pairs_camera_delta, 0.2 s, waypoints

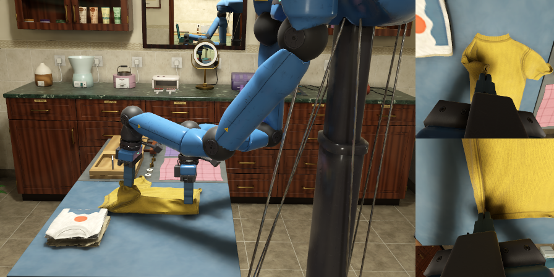R -63 201 1355, -2 99 15, 3 -15 99, 2. L -262 143 1373, -12 93 33, 20 -31 93, 2. Base. Camera 644, 2 -95 -30

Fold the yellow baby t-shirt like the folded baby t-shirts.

R: position x=+1 y=+5 z=+16 rotation rx=-1.1 ry=+0.4 rz=+0.2 grip=-2 | L: position x=+1 y=+14 z=+41 rotation rx=-2.3 ry=+9.0 rz=+4.0 grip=-2 | base forward=+0 left=+0 turn_left=+0.0
